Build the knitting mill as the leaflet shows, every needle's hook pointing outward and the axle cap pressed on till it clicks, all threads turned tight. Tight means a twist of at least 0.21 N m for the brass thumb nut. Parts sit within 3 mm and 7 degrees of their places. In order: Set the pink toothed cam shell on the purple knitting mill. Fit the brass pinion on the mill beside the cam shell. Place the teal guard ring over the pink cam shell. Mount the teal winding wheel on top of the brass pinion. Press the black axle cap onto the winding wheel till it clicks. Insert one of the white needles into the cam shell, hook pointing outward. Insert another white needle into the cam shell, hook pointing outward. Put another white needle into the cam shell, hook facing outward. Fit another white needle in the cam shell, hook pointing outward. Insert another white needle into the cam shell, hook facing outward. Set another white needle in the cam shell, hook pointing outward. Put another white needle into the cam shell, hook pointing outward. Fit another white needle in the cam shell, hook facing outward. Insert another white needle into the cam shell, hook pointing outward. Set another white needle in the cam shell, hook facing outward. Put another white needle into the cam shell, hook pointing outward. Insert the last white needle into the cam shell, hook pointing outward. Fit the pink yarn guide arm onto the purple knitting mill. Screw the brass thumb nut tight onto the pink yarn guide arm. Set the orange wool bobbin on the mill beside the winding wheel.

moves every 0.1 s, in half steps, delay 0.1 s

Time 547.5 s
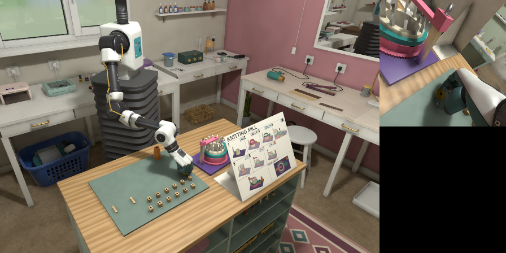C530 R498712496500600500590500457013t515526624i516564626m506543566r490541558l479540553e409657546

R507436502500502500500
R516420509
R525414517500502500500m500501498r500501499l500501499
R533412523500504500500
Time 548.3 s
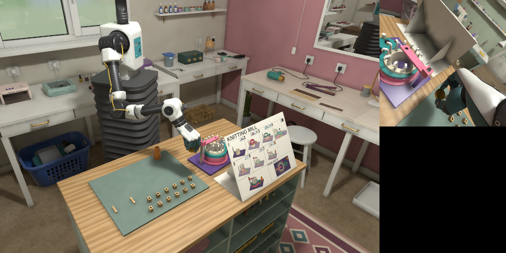C530 R507681504500600499588500452013t515526624i516564626m506545563r490542556l478542551e416655545

R542446532503506501500
R539458529501506502500
R534478525500506500500
R527496518500504500500
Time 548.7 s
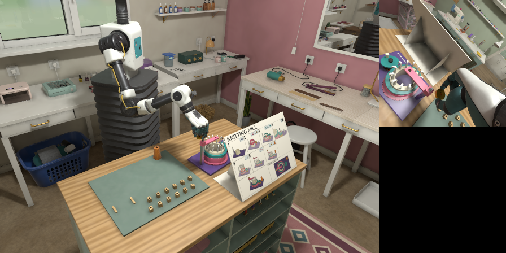C530 R516668512500600500586500448013t515526624i516564626m506545563r489543556l478542551e430655552

R516510509
R506518500
R501516497
hold
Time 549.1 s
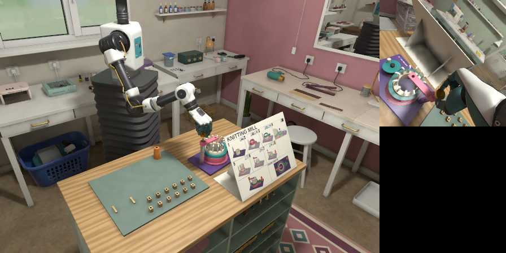C530 R519669515500600500585500447013t515526624i516564626m506545563r489543556l478542551e434655556

hold
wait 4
R503502497
R504504494
R504506494
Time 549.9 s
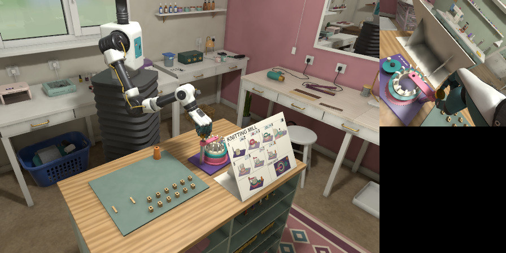C530 R519670515500600500585500447013t515526624i516564626m506545563r489543556l478542551e434655557

hold
R501504497
R501506497
R503510497
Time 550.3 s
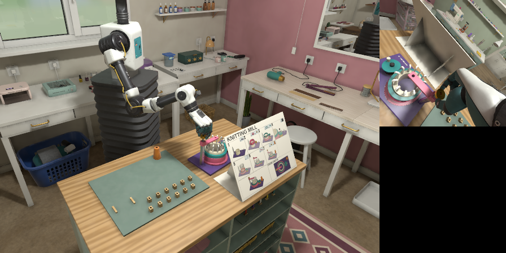C530 R520670514500600500585500447013t515526624i516564626m506545563r489543556l478542551e434655556

R503512497
R501510497
R501510497
R501510497
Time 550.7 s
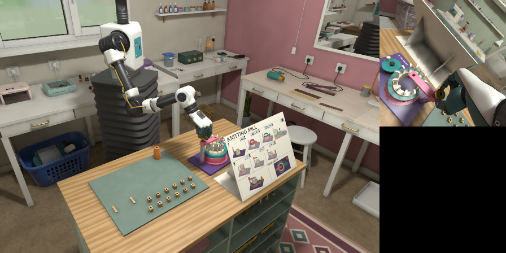C530 R520672514500600500585500447013t515526624i516564626m506545563r489543556l478542551e433655557

R501510497
R503506497
R503504497
hold
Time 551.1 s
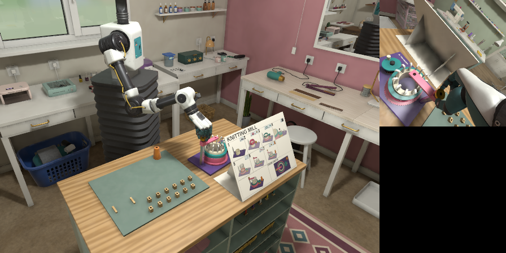C530 R520674514500600500585500447014t516526624i516565626m506545563r489543556l478542551e433656557

hold
Rt501506499i501494498
Rt499500500i500499500
Rt500498500i500502500
Rt500496500i500504500
Rt500496500i500504500
Ri500505500r500500501
Rt500501500m500499505r501497503l500500503
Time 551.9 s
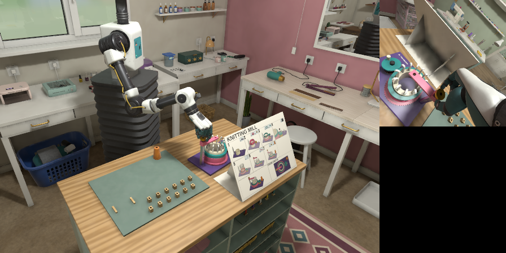C530 R520674514500600500585500447020t515522624i516568626m506545563r489543556l478542551e433656557

Rt500501500m500499506r500498506l501498505
R501502497m500500506r500499504l501498506
R500502500m500500506r500500502
R504502507m500499505r500501504
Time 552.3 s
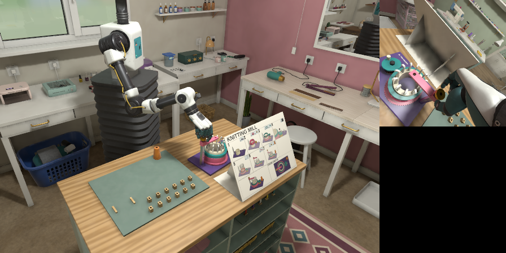C530 R520674515500600500585500447021t515522624i516572626m506544569r490540561l478540556e433656557

R513502519i499500500m500499504l500500502
R508502525
R489502523r500500502l500499501
R480502509
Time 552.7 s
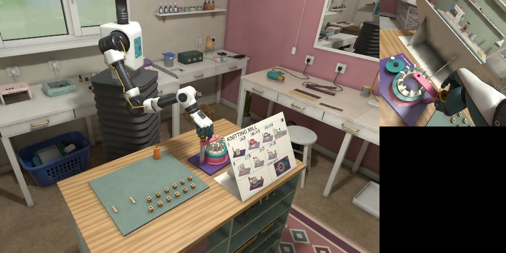C530 R520674519500600500585500447021t515522624i515572626m507543574r490541565l478540559e433657562

R487502487r500499501
R493502473l501500500
R489502466i500497499
R481504468i499495499
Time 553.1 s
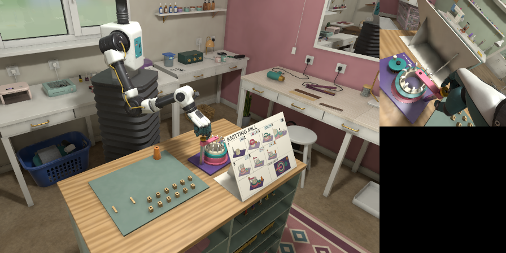C530 R518674518500600500585500447022t515522624i516575626m506543574r490540566l478539559e431657560

R475504477
R494502477i500492499
R533502466
R548502473
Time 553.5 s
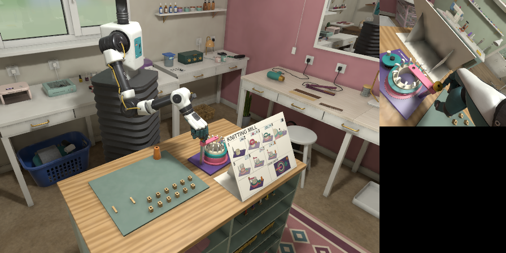C530 R515674513500600500585500447021t515522624i515572625m507543574r490540566l479539559e428657554

R531504498i500501500
R515502518i500502500
R513500525
R521502525502500499500t505503500i500501500
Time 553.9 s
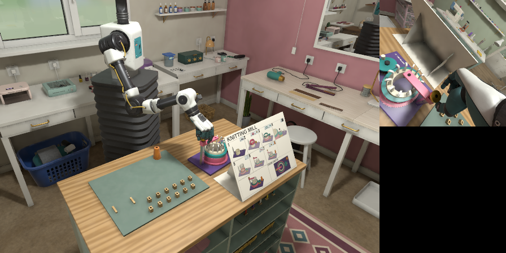C530 R521674511499600500585500447022t511520624i515570625m507543574r490540566l479539559e434654555

R527502518t506505500
R508502518t506507500
R471502527t504509499
R456504521t501505499
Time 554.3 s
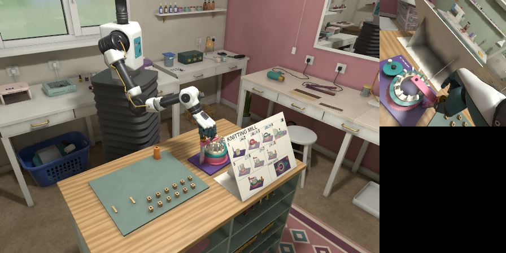C530 R524674517500600500585500447022t516520625i515571625m507543574r490540566l479539559e437655560

R472502497t499500500
R489502474t498498500
R489502466
R481502468t499498500
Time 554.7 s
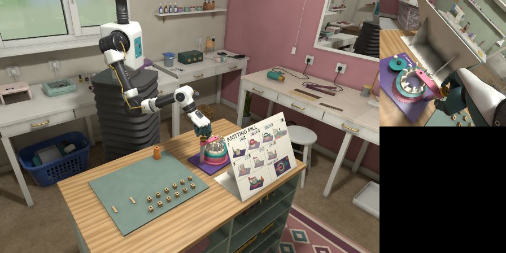C530 R518674519500600501585500447020t516524624i516575626m506543574r490540566l479539559e431657559

R475504477i499493499
R494502477
R533502466i500491499
R548502473i500495500
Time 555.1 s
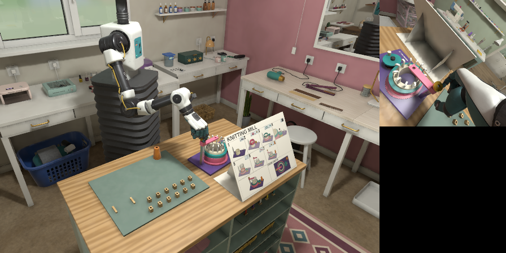C530 R515674513500600501585500447021t515522624i515572625m506543574r490540566l479539559e428656554

R533504497i500501500
R515502518
R513500525t502502500
R519502525t505503500
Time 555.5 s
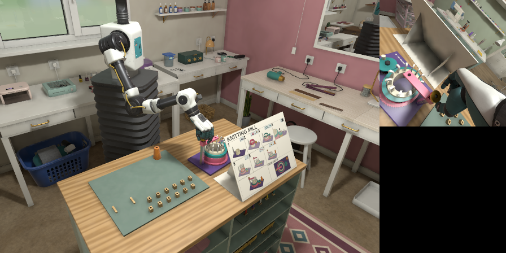C530 R521674512499600500585501447022t511519624i515570625m507543574r490540566l479539559e435654556

R527502518t506505500
R511502520t506507500
R473502528t504508500
R456504519t501504500
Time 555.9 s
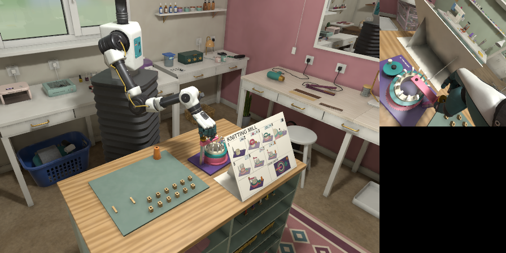C530 R524674517500600501585501447021t516521625i515571625m507543574r490540566l479539559e437655560

R473500494t499499500
R487500475t498498500
R489502466i499498500
R481504468t499499500i499495500
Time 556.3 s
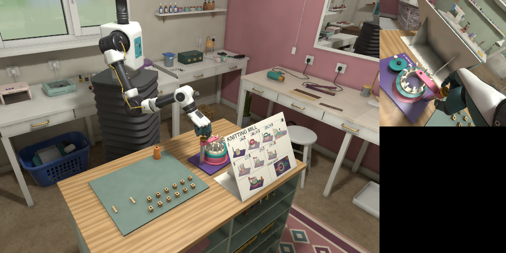C530 R518674518500600501585500447021t516523624i516576626m506543574r490540566l479539559e430657558

R475504477
R494502477i500492499
R533502466i501491499
R550502473i501496500
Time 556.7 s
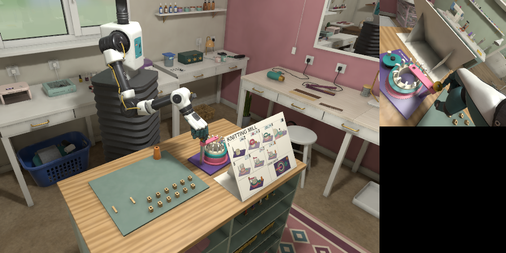C530 R515674513500600501585500447020t515522624i515572626m507543574r490540566l479539559e428656554

R531504498i500501500
R513502519
R513500525i500502500
R520502523t505503500
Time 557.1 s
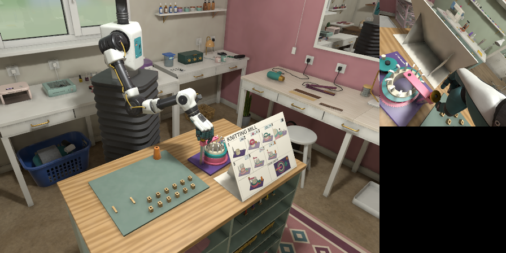C530 R521674512499600500585501447021t511520624i515570625m507543574r490540566l479539559e434654555

R527502518t507505500i500501500
R511502520
R472502528t505509499
R454504521t501504499
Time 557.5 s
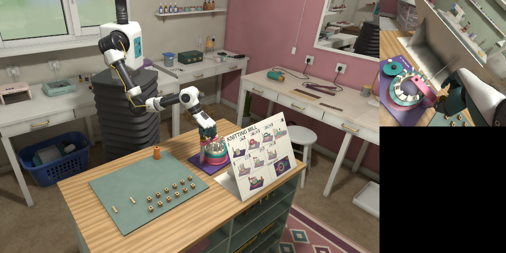C530 R523674518500600500585501447020t517522625i515571625m507543574r490540566l479539559e435656561

R471502495t498500500
R489500474t497498500
R489502466
R481502468i498495499
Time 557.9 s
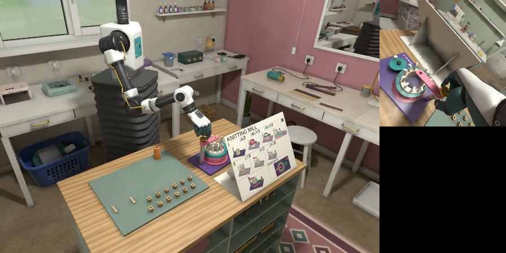C530 R518674519500600501585500447020t516524624i516575626m506543574r490540566l479539559e431657559

R475502477i499493499
R494502477i500492499
R533504466i500491499
R550502473i500495500
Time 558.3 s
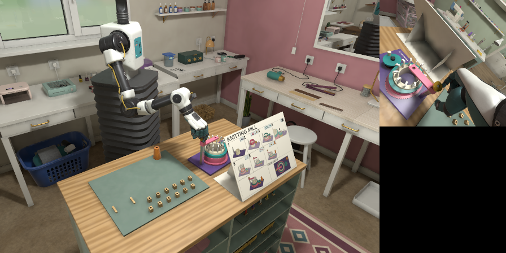C530 R515674513500600501585500447020t515523624i515572625m506543574r490540566l479539559e427656554

R533502497i500501500
R515502518
R513502525i500503500
R519502525t506502500
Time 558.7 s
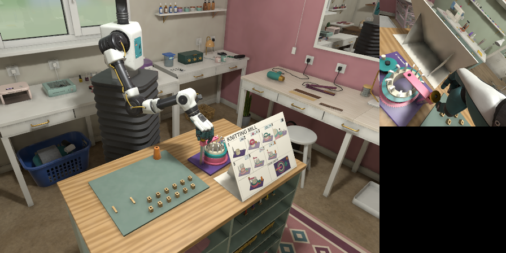C530 R521674511499600500585501447021t510520624i515570625m507543574r490540566l479539559e434654555

R527502518t507504500
R510502518t507507500
R472502528t505508500
R454502521t501504500
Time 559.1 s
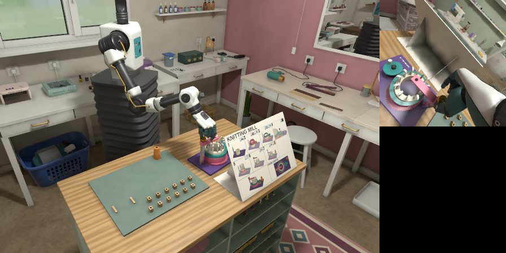C530 R523674518500600500585501447020t517522624i515571625m507543574r490540566l479539559e435656561

R473500494t498500500
R489502474t497498500
R489504466i499497500
R481504468i499495500
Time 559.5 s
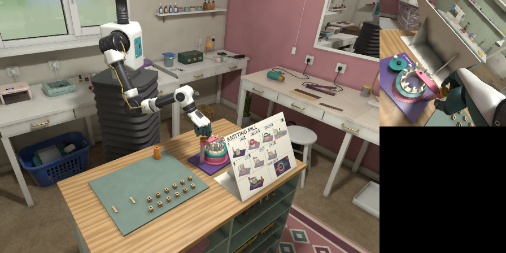C530 R518674519500600501585500447021t516523624i516576626m506543574r490540566l479539559e431657559

R475502477i500493500
R494502477i500491499
R533502466i501491499
R550502466
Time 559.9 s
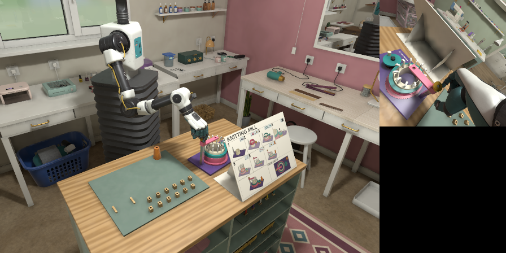C530 R515674512500600501585500447019t515522624i515570625m507543574r490540566l479539559e430655553

R532504481i500501500
Ri500503500
R501500497
hold
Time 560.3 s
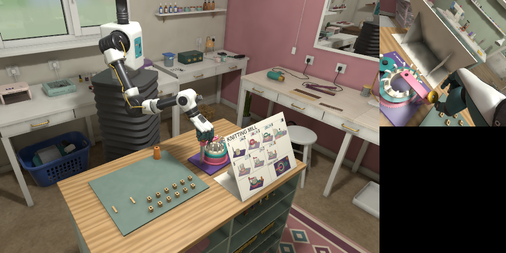C530 R521674509499600501585501447021t514521625i515570625m507543574r490540566l479539559e434653553

R503502503
R503502514t502502500
R508502523
R515502527
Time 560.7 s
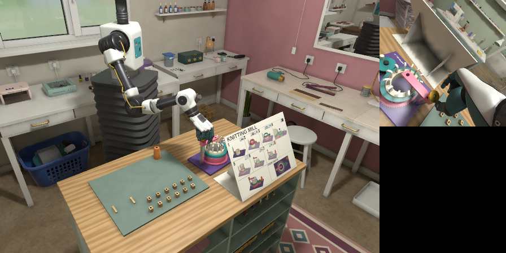C530 R521674510500600500585501447021t512522624i515571625m507543574r490540566l479539559e434654554

R523502524t506503500
R527502518
R510502518t506508499
R471502527
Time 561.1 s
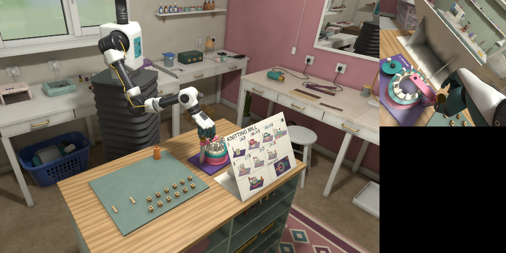C530 R524674516500600501585501447025t515518625i515571625m507543574r490540566l479539559e437654559

R454502520t500502499
R471500495t498498500
R490502476t497498500
R491504465
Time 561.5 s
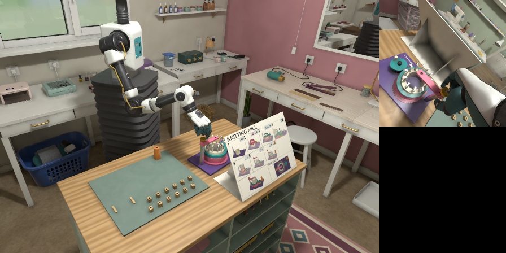C530 R518674519500600501585500447021t517523624i516575626m506543574r490540566l479539559e431657559

R483504468i498495499
R475504477i499493499
R494502477i499492499
R533502466i500491499
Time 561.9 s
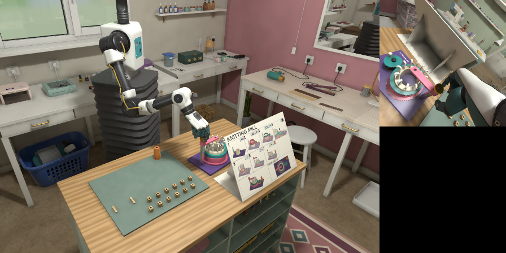C530 R514674514500600500585500447021t515523624i514575625m506543574r490540566l479539559e428656554

R548502473i500496500
R531504498i500501500
R515502518i500503500
R513500525
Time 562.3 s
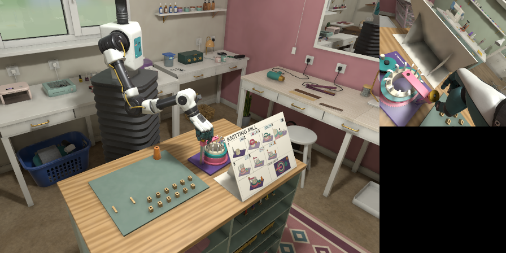C530 R521674510499600501585501447020t512521624i515569625m507543574r490540566l479539559e434654554

R520502523t506502501
R527502518t507504501
R511502520t507507500
R472502528t505509499
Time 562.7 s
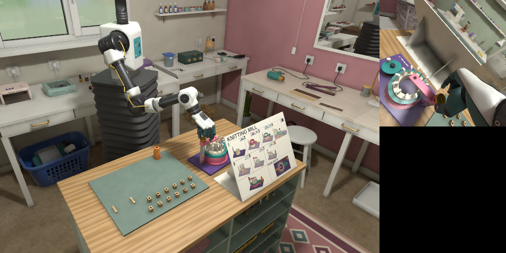C530 R524674516500600501585501447025t515518625i515571625m507543574r490540566l479539559e437654560

R454504521t501504499
R471502495t498500500
R489502474t497498500
R489502466t498498500
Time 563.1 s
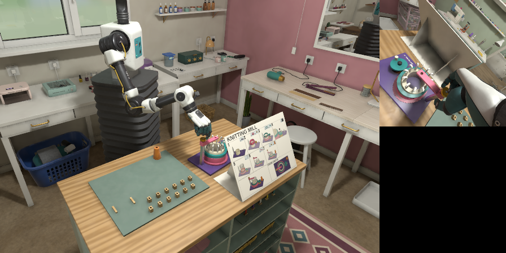C530 R518674520500600501585500447019t517524624i515574625m507543574r490540566l479539559e431658561

R481502468i499494500
R475502477i500493500
R494502477i501491500
R533504466i501491499
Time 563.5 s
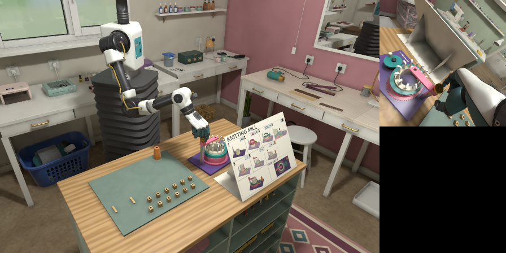C530 R514674514500600500585500447022t515523624i514575626m506543574r490540566l479539559e428656554

R550502473
R531502498i500501500
R515502518i500503500
R513502525
